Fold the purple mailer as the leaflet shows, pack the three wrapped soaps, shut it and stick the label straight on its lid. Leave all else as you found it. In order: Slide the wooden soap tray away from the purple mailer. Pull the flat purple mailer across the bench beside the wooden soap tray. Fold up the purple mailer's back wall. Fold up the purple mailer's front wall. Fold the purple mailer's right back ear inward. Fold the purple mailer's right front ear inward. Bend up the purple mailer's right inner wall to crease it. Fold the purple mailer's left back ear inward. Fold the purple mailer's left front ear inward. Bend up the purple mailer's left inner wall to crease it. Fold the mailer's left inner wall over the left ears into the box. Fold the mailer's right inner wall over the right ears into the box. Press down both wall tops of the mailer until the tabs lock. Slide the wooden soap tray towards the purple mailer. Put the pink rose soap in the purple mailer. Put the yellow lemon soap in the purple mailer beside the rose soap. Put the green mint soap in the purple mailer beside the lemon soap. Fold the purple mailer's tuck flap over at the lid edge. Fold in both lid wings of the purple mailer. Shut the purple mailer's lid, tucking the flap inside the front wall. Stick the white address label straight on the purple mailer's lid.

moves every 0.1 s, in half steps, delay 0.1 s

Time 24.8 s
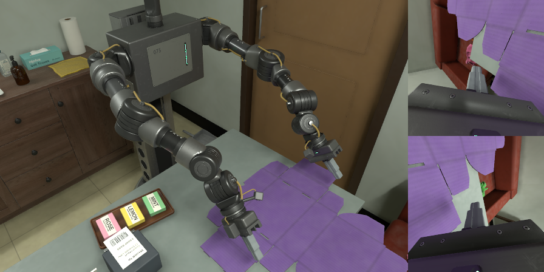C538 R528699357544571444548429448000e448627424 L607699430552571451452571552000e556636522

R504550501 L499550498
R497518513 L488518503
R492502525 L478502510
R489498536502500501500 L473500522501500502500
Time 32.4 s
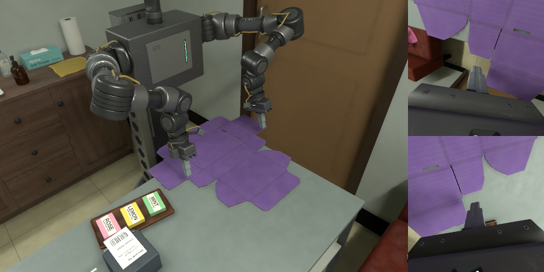C538 R476695443514596475563472428000e435596418 L555695512522596483437528572000e583598554

R500464500e500462500 L500462500e500462500
R500466500e500466500 L500466500e500466500
R500464500e500466500 L500464500e500466500
R498462501e499464498 L500464500e500464500
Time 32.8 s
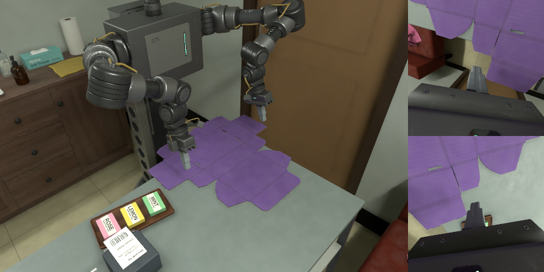C538 R476687443514596476563472428000e435589418 L555688512522596483437528572000e583591554

R498460501e500460500 L500460500e499460498
R500460500e500458500 L500458500e499458498
R500460500e500458500 L500460500e500458500
R500462500e500460500 L500462500e500462500
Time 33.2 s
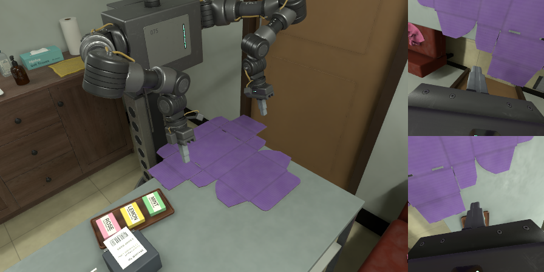C538 R476679443514596476563472428000e435580418 L555679512522596483437528572000e583582554

R501462502e500462500 L500462500e500464500
R501462502e500464500 L500462500e500464500
R500462500e500464500 L500462500e500462500
R500462500e499462498 L500462500e500462500
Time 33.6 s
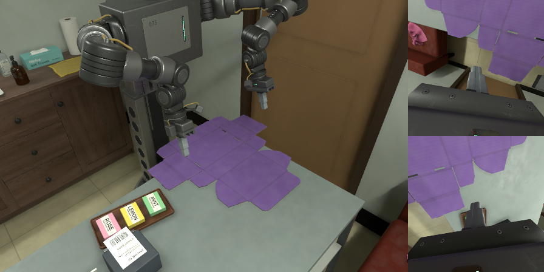C538 R476672443514596476563472428000e435573418 L555672512522596483437528572000e583575554

R500462500e500460500 L500462500e501462498
R500456500e500454500 L500456500e500456500
R500458500e500458500 L500458500e500458500
R500460500e498460499 L500460500e500460500
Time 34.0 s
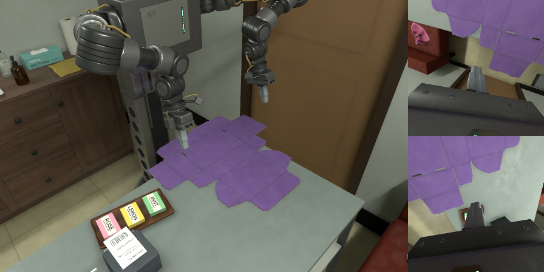C538 R476664443514596476563472428000e435565418 L555664512522596483437528572000e583567554

R500466500e499464498 L498466501e499464498
R500474500e501472498 L500474500e501472498
hold
hold
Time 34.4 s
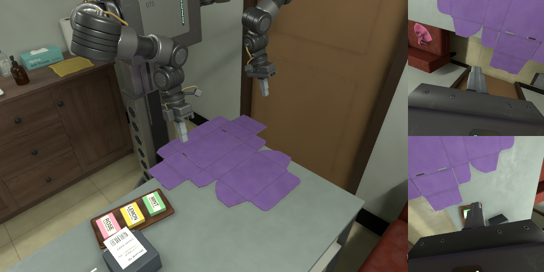C538 R476657443514596476563472428000e435559418 L555657512522596483437528572000e583561554

hold
hold
hold
hold
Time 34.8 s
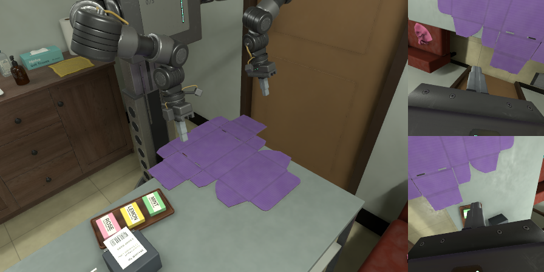C538 R476658443514596476563472428000e435559418 L555658512522596483437528572000e583561554

B496500500
B485500500
B469500500
R493494506500500500500 L494494508 B457500500
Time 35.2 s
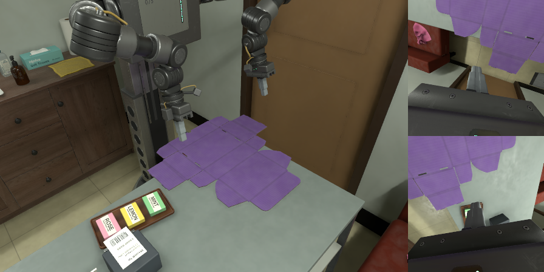C538 R473658446514596476563473427000e431559423 L552658515521596483437527573000e578561559

B453500501
R490492511 B457500501
B469500501
B486500500
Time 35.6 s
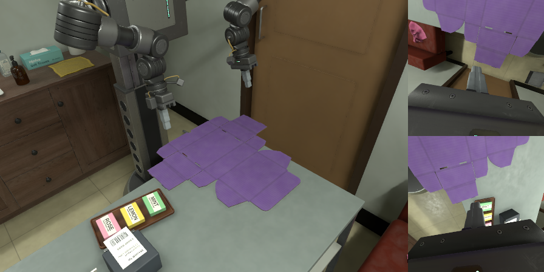C538 R458656462515596475563472428000e419559436 L537656532523596482437529572000e566561572

hold
hold
hold
hold
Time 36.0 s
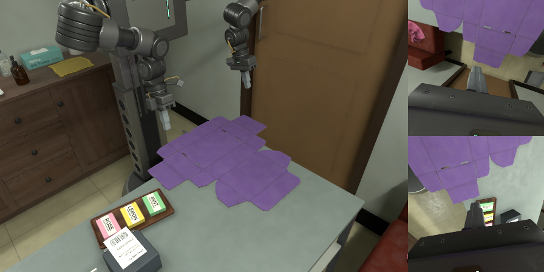C538 R460658460514596476563473427000e419559436 L539658529522596483437527572000e566561572

hold
hold
hold
hold
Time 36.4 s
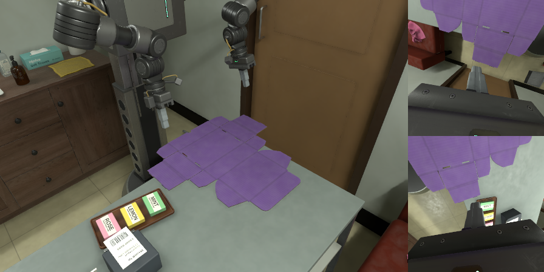C538 R459657461514596476563473428000e418559436 L538657530522596483437528572000e566561572

hold
hold
R494544500515498494540 L503504495502498514540
R490592492530496490540 L511512485504494530540
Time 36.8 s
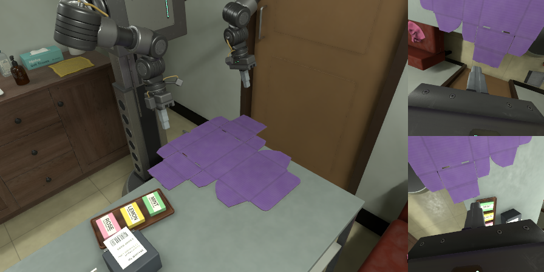C538 R459660461515597479563474427000e415562435 L538658530519597483436525572000e567562574

R485622483538496488540 L519516477504494540540
R487622481538494486540e386604482 L516514473504494540540
R487618483537494484540e401592495 L515512478504494540530
R486614487537494482540e425586505 L514512482504494540500
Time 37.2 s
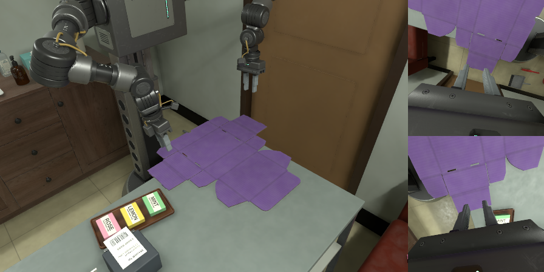C538 R457684458523597505564489424044e394583430 L542661525493599487428504570046e571567584

R486608487535496485540 L516512483502494541500
R488598487529496486538 L518514481504492538500
R493568489520496491500 L517516479504492538500
R497538495511498495500 L515516479504494538500
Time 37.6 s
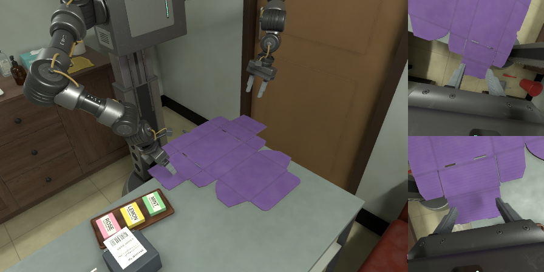C538 R454703456531592526566499425096e387597433 L545663521467594489427482566048e572573586

R500512500505500497500 L513514480504494540500
R499502502 L516512481504494540500
L514514482504492540500
L515516479504492540500
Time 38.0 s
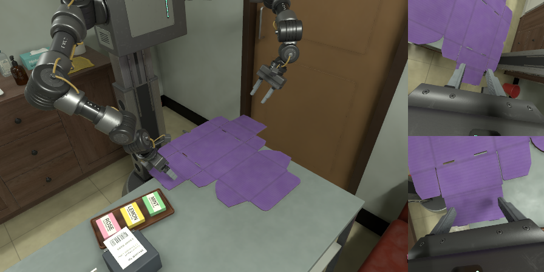C538 R454704456532591528566500425096e386598433 L548666518442581490432460562048e570580579

L515516478504494538500
L515516479506494538500
R500500500 L513514480506492538500e445552417
L513508480502492532500e446560436
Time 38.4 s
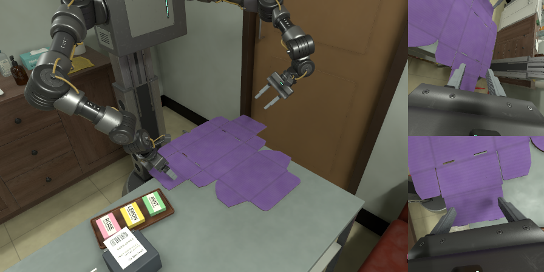C538 R454705456532591528566500425096e386599433 L551670513423563489443441557048e561589563

L509504487502496522500e461550463
L505502495501498512500e478530479
hold
hold
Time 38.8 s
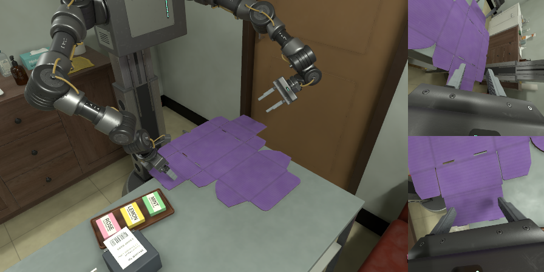C538 R454704456532591528566500425096e386598433 L552670512417555488449434555048e555596558

hold
R499512502
R498522507
R498526507
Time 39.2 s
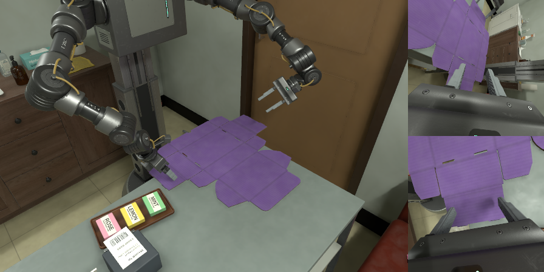C538 R454707456532591528566500425096e387600433 L552670512417555488448435555048e555596558

R499520502
R498516501 L499500502
R500512500498498499500
R500508500487500489500
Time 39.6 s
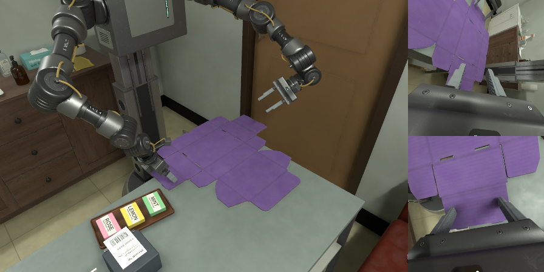C538 R454709457532590528566499425096e387602434 L552670512417555488448435556048e555596558

R500504500476500479500 L500500500
R498502501468500473500
R498500501467500469500e445518510 L499500498
R500500500467500469500 L499502498501500502500
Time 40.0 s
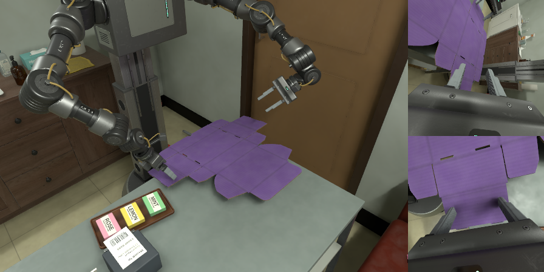C538 R453707457547588512565476428096e377603435 L552670512417555488448435556048e556596558

R500500500467500469500 L500502500
R500500500465502470500
R500500500467502469500
R500500500467502469500
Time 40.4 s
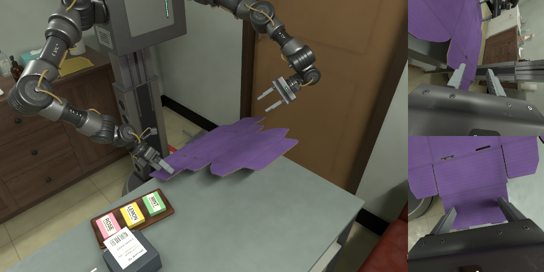C538 R453705458563577494557448436096e366609439 L552670513417554488449434556048e556596559

R502498499468502471500 L500502500
R502498499470502473500
R501498498473502474500 L498504499
R503500495480502480500 L482514496
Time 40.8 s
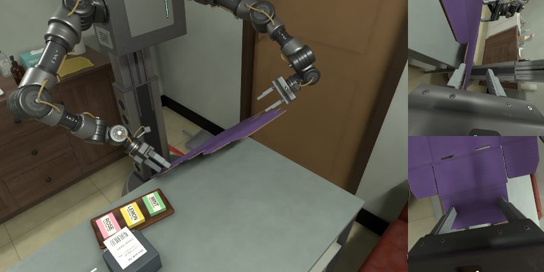C538 R451704459576562480546427449096e360619445 L551670513417554488449434556048e556596559

R505502495489502488500 L463526493
R506502492494500493500 L446538489
Re510506499 L441542488
L450534492
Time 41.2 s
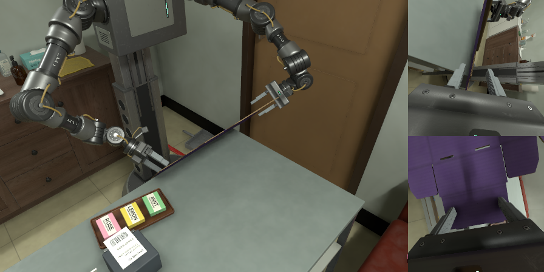C538 R451704460579557477542423452096e360621447 L541677511417554488449434555048e555599560

R508504492498502499500 L472520495
L489510497
L497504497
hold
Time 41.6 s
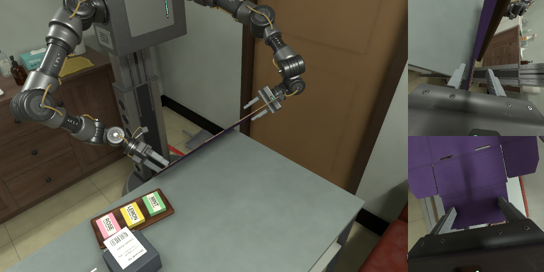C538 R451704459579557477542423452096e361621447 L538679511417554488449434556048e555601561

L501502498500500500460
L501502498500500500460
L501502498500500500460
L501502498500500500461
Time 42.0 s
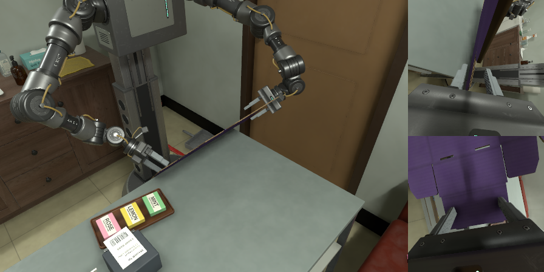C538 R451704459579557477542423452096e361621447 L537679511417554488449435556025e555601561

hold
hold
hold
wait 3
L503502497
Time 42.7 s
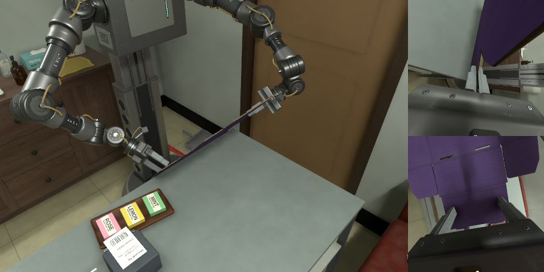C538 R451704459579557477542423452096e361621447 L537680511417555488449435556002e555601561

hold
hold
hold
R510506489511500510500 L507510494487500491500
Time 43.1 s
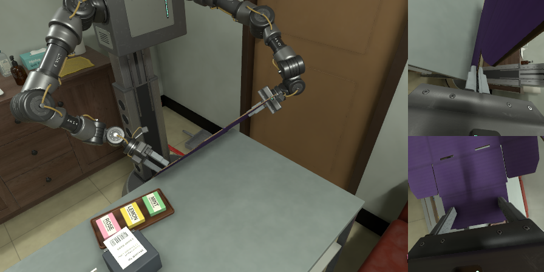C538 R451704459579557477542423452096e361621447 L538680511417555488449435556002e555601560

R513510488524500521500 L510518489476500479500
R515512486529502525500 L511522487468500473500
R515512486528502528500 L511524487466500472500
R513514486530500527500 L511528487464500472500
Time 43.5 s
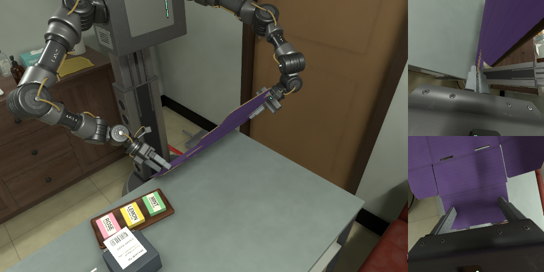C538 R452705459568573489553441440096e364612441 L539684509427564478440454566002e561602572

R511516487530500527500 L508530490464500472500
R512518489530502527500e558468477 L506532492464500472500
R510520489528502530500 L503534495464500472500
R508520492530500529500 L500538500464500474500
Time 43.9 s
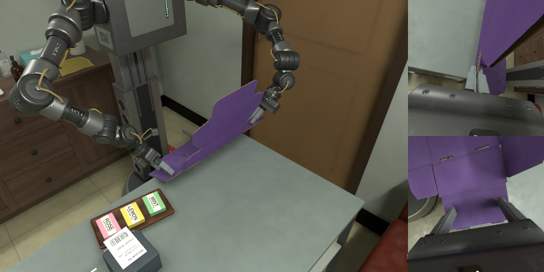C538 R453707458552585506563467429096e374604436 L540690508440571463435483574002e565607586

R506522492530500529500 L499540502466500474500
R504522493530500527500 L495542503466498474500
R503522495525500526500 L493540506466500474500
R503518495517500518500 L492528508466500474500e496530563
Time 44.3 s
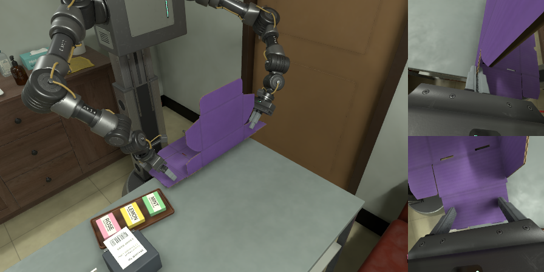C538 R454709457535590526567496425096e385602434 L539698509454571447434512574002e565614599

L490514509466500474500e497520561
L490506511466500472500
L488506511466502472500
R499512498498502501500 L490508509468502473500
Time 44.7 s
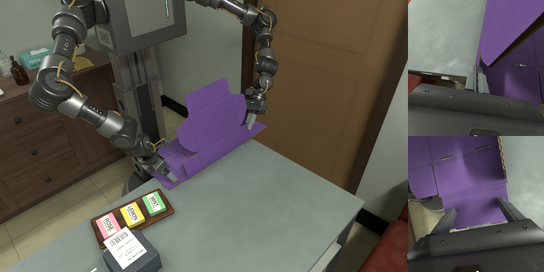C538 R454709457532590529567500426095e387602434 L537700512467565431439541568002e564618610

L490508509468502473500
L491508506472506472500
L493508506476510471500
L495506503480512470500
